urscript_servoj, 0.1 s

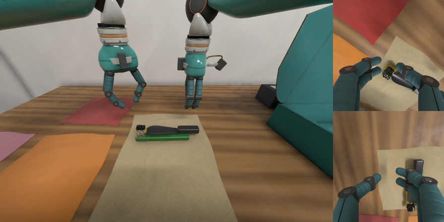R joints 85 36 -74 78 82 -82 -121, 528 -76 884, 5 0 -100, -100 -1 -5, 29, tips 0 -24 146, 12 23 147, -12 22 147. L joints 70 38 -51 90 -112 100 1, 499 117 902, 4 1 -100, 53 -85 2, 29, tips 0 24 145, 12 -22 147, -12 -22 147. Torso joints 483. Base. Head 0 33. Camera 197 0 1058, 84 0 -55, 0 -100 0
servoj([1.4838, 0.6209, -1.2975, 1.3532, 1.4352, -1.4380, -2.1183]) # right
rq_move(197) # right
set_thumb([0.000, -0.024, 0.146]) # right
set_index([0.012, 0.023, 0.147]) # right
set_middle([-0.012, 0.022, 0.147]) # right
servoj([1.2222, 0.6606, -0.8938, 1.5667, -1.9475, 1.7415, 0.0090]) # left
rq_move(197) # left
set_thumb([0.000, 0.024, 0.145]) # left
set_index([0.012, -0.022, 0.147]) # left
set_middle([-0.012, -0.022, 0.147]) # left
set_torso([0.483])
set_base([0.000, 0.000, 0.0000])
set_head([0.0015, 0.5776])

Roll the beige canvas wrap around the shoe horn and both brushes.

servoj([1.4792, 0.6134, -1.2993, 1.3386, 1.4346, -1.4348, -2.1267]) # right
rq_move(196) # right
set_index([0.012, 0.022, 0.147]) # right
servoj([1.2193, 0.6292, -0.8884, 1.5260, -1.9713, 1.7364, 0.1514]) # left
set_thumb([0.000, 0.024, 0.146]) # left
set_index([0.012, -0.023, 0.147]) # left
set_middle([-0.012, -0.023, 0.147]) # left
set_base([0.000, 0.000, 0.0001])
set_head([0.0029, 0.5772])
